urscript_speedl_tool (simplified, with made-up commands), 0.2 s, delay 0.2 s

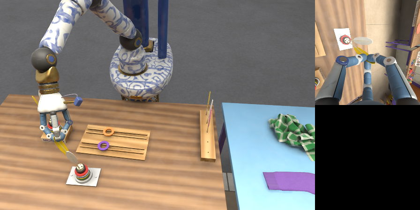R -320 636 510, 10 83 -54, -62 -37 -69, 1, tips 0 -10 144, 6 3 143, -8 4 144. Base. Camera 885, 0 69 72, 100 -1 0

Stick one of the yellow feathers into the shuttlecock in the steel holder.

speedl(in_tool([-0.002, 0.000, 0.002, 0.00, 0.00, 0.00]), a=5)
rq_move(255)
set_thumb([0.000, 0.000, 0.000])
set_index([0.000, 0.000, 0.000])
set_middle([0.000, 0.000, 0.000])
set_base([0.000, 0.000, 0.00])
